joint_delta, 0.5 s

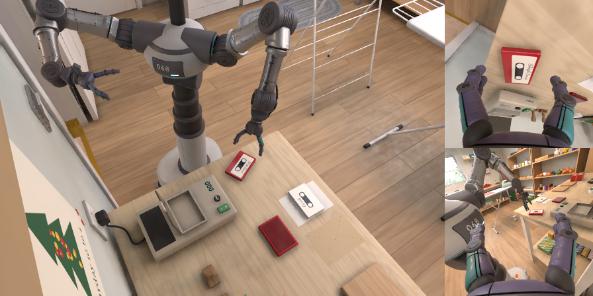R joints 145 57 27 112 28 -62 -14, 288 -109 1091, -10 99 -7, 99 9 -14, 83, tips 0 -50 96, 8 49 97, -8 49 97. L joints 167 38 -26 124 -32 -15 -118, 289 325 918, 35 -12 -93, 31 95 0, 81, tips 0 46 96, 8 -45 97, -8 -45 97. Torso joints 293. Camera 865 380 1707, -57 -14 -81, -25 97 1

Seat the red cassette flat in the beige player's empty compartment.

L363520548466489580515473t500480502i500514502m500515502
